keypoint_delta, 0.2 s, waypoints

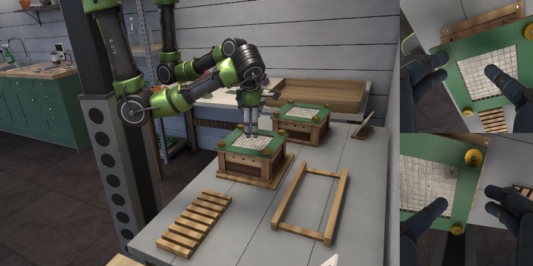R 130 379 849, 0 100 0, -25 0 -97, 45, tips 0 -32 146, 12 30 147, -12 31 147. L 154 381 1019, 1 100 -1, 58 -1 -81, 45, tips 0 32 146, 12 -30 146, -12 -31 146. Base. Camera 565, -4 40 91, 99 10 0

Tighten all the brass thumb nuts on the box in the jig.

R532521480486499497514499503t500500500i500500500m500500500 L467521520498500507498498496t500500500i500500500m500500500 B500500500
